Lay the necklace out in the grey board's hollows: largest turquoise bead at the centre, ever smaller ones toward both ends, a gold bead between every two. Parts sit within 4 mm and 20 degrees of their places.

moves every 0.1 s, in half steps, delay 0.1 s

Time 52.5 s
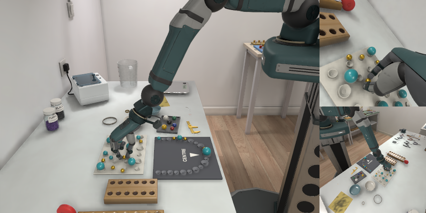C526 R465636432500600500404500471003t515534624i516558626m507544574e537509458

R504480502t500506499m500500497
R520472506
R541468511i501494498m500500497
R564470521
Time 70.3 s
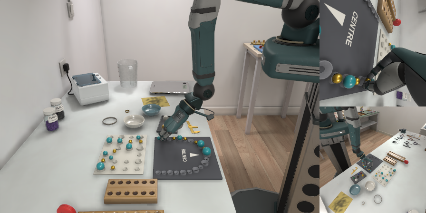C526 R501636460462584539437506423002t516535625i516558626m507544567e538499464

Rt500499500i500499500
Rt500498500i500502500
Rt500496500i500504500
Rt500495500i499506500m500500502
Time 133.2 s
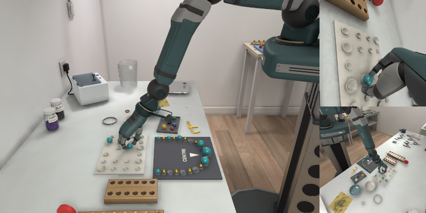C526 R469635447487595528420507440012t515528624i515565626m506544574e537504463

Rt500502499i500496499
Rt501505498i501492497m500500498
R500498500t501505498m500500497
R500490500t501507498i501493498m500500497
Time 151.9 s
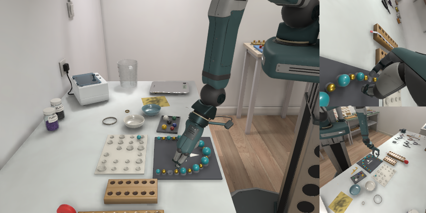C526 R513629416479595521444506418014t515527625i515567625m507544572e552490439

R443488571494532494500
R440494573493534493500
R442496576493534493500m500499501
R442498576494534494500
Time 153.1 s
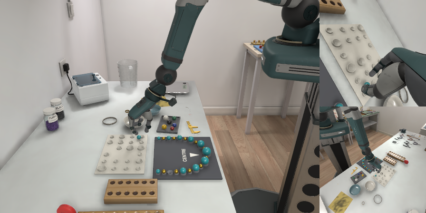C526 R478628460504599512405508471013t515527625i515567625m507543574e539493470

R489500519
R495500508
hold
hold
R498510501
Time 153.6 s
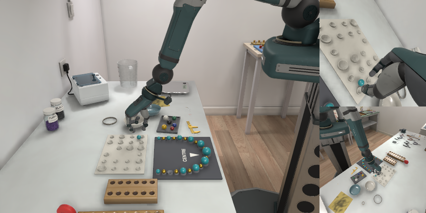C526 R476628463505599511404508475013t515527625i515567625m507543574e538494473

R498520501
R500530500
R500532500
R500524500
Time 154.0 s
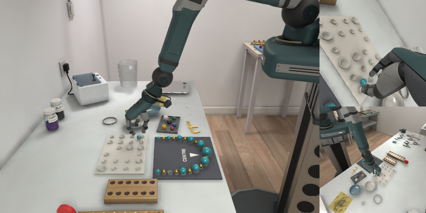C526 R476632463505599511404508475013t515527625i515567625m507543574e537497473

R500514500
hold
hold
hold
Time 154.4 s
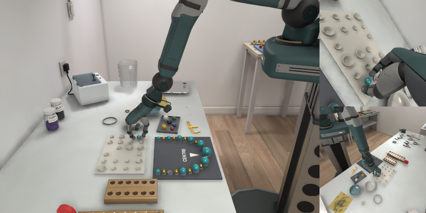C526 R476636463505599511404508475013t515527625i515567625m507543574e536501473

Rt500506500i500496500
hold
Ri500496500
Rt500505500i500496500
Rt500505500i500496500
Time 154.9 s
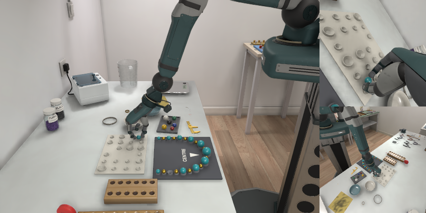C526 R476636463505599511404508475006t515532625i515563625m507543574e536501473

Rt500501500i500499500
Rt501504498i501495498m500500499
Rt501505498m500500497
R500496500t501507498i501494499
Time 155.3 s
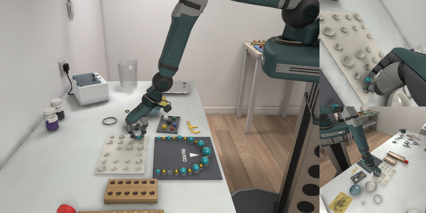C526 R476636463505599511404508475005t515533625i515562625m507543574e536501473

R500486500m500500497
R508474487500496500500m500500497
R520466468503488501500i501494498m500500497
R532468446506480501500m500500497
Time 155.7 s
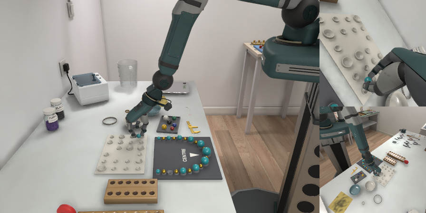C526 R476633462505599511404508474004t515534624i516562626m507544570e537498472

R542476425507472500500
R547486414508466502500
R548492413508464502500
R548496413508464502500m500501499
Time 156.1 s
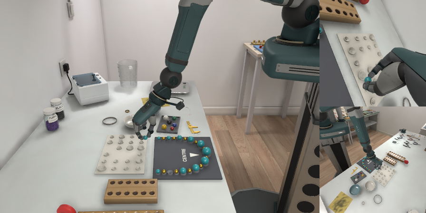C526 R485628448501599517411508455004t515534624i516561625m507544567e541491463

R548498416508464502500
R548502416508464502500
R550504415508464505500
R548510416507466503500
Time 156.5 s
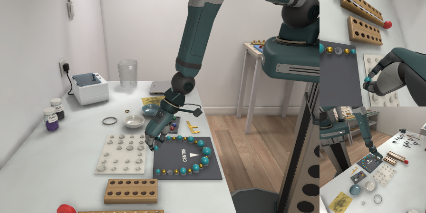C526 R495627430493597524426511434004t515534624i516561625m507545566e545489452

R546516420507470503500
R538524437504476502500
R524530460501486502500
R513528480500494500500
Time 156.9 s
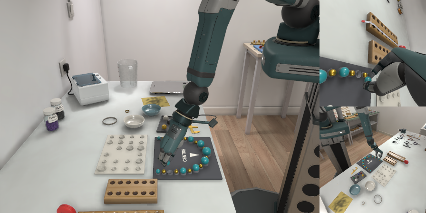C526 R504630415485595526443513419004t515534624i516561625m507545566e549492441

R505518492
R502510496
R502504499
hold
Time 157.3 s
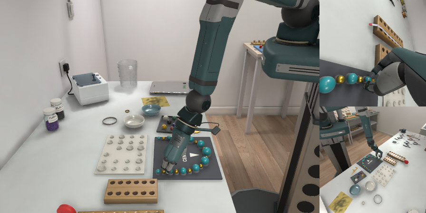C526 R505635412484595526445513418004t515534624i516561625m507545566e549496439

hold
Rt500503499i500497499
Rt499500500i500499500
Rt500498500i500502500
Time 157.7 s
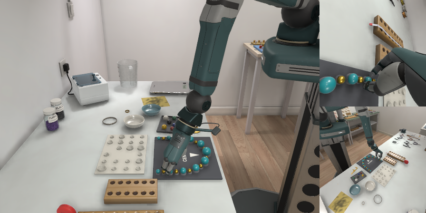C526 R505635412484595526445513418004t515534624i516562625m507545566e549496439

Rt500496500i500504500
hold
Rt500497500i500501500m500500501
Rm500500502
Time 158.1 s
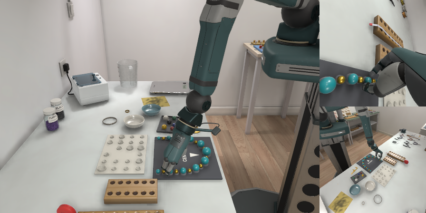C526 R505635412484595526445513418010t515530625i516565625m507545567e549496439

hold
R500494500m499500502
R500484500m499500502
R502466499
R504444495500498500500m500500502
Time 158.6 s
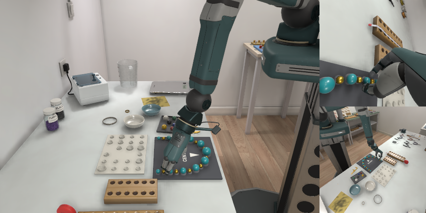C526 R505633412484595525445513418011t515529625i516565625m506544569e550495439

R510426486500496500500m500500502
R519414474500494500500m500500502
R526412456500490500500m500500502
R535422441502484499500m500500502
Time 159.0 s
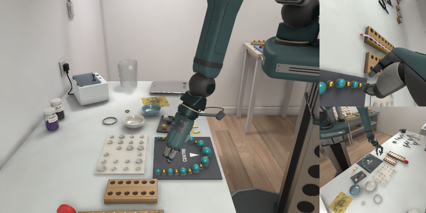C526 R508618409483595525447512416011t515529625i516565625m506544571e556482440

R539440436502484499500
R539458439500486500500m500500502
R534472449500488500500i499500500
R523484466500492500500m500499501
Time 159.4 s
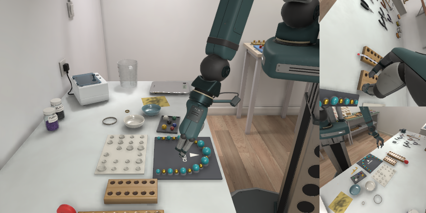C526 R515605396480595523457513411011t515529625i516565625m506544573e566472438

R513494480500496500500
hold
hold
R502500499500500500500
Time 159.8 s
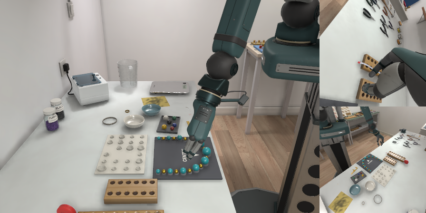C526 R518602391479595522461513409010t515529625i515565625m506543574e569471436

hold
hold
hold
hold
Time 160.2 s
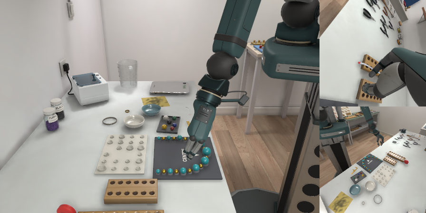C526 R519602391480595522461513409010t515529625i515565625m506543574e569471436

hold
hold
hold
hold
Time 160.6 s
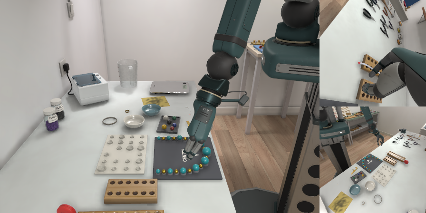C526 R519602391480595522461513409010t515529625i515565625m506543574e569471436

done
